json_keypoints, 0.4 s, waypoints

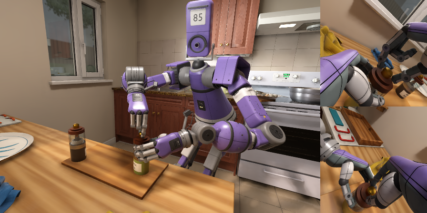R 584 134 164, 1 2 -100, 47 88 2, 13, tips 14 27 125, 18 67 126, 7 44 70, -10 42 62. L 583 138 114, 37 -86 -34, -92 -40 0, 51, tips 15 -12 124, 21 -77 125, 4 -79 125, -13 -77 121. Base. Camera 871 561 368, -64 -74 -21, -76 65 3
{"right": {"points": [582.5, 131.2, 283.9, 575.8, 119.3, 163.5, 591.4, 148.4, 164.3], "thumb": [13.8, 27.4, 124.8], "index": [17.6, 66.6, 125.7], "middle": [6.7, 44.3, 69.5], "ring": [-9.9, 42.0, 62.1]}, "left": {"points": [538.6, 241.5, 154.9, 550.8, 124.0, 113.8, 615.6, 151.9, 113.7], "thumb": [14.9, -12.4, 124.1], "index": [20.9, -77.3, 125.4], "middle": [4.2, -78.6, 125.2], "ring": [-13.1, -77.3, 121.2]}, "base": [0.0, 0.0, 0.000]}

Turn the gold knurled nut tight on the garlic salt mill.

{"right": {"points": [582.7, 131.1, 283.7, 579.0, 124.9, 163.5, 588.5, 142.5, 164.0], "thumb": [6.7, 42.3, 124.0], "index": [25.8, 52.3, 123.8], "middle": [6.6, 44.2, 69.6], "ring": [-9.9, 41.9, 62.2]}, "left": {"points": [538.4, 241.4, 154.9, 557.1, 126.8, 113.8, 608.7, 149.0, 113.7], "thumb": [18.4, -56.4, 111.4], "index": [20.2, -52.9, 119.3], "middle": [4.8, -64.1, 122.1], "ring": [-12.3, -70.4, 119.8]}, "base": [0.0, -0.2, 0.000]}
